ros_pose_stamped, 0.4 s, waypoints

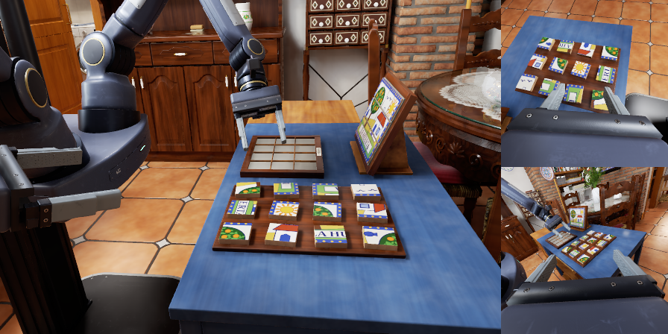R 323 -417 242, 64 74 -23, 73 -67 -14, 110. L 494 -9 132, 22 -65 -73, -97 -18 -13, 74. Base. Camera 577 -806 435, -13 90 -41, 99 12 -5
right_pose: {position: {x: 0.3230, y: -0.4168, z: 0.2417}, orientation: {x: -0.735, y: -0.275, z: -0.544, w: 0.297}}
right_gripper: {position: 0.1100}
left_pose: {position: {x: 0.4941, y: -0.0091, z: 0.1320}, orientation: {x: 0.699, y: -0.613, z: 0.319, w: 0.184}}
left_gripper: {position: 0.0740}
base: {forward: 0.0000, left: 0.0000, turn_left: 0.000}

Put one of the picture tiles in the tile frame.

right_pose: {position: {x: 0.3231, y: -0.4168, z: 0.2417}, orientation: {x: -0.735, y: -0.275, z: -0.544, w: 0.297}}
left_pose: {position: {x: 0.5418, y: -0.1046, z: 0.0565}, orientation: {x: 0.604, y: -0.661, z: 0.299, w: 0.328}}
base: {forward: 0.0000, left: -0.0001, turn_left: 0.000}
